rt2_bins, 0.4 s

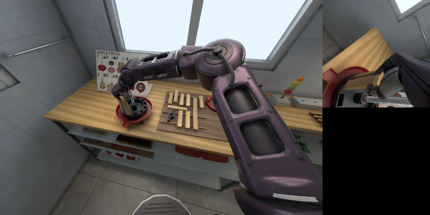R 545 164 178, 24 -7 -97, 27 96 -1, 12, tips 13 23 104, 12 56 105, 6 38 53, -9 36 47, -19 35 43. Base. Camera 133 -4 525, 71 -3 -70, -4 -100 0

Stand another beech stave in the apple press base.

0 128 127 130 128 128 128 207 127 117 130 127 138 130 128 128 128 128 128 128 128 128 128 128 128 128
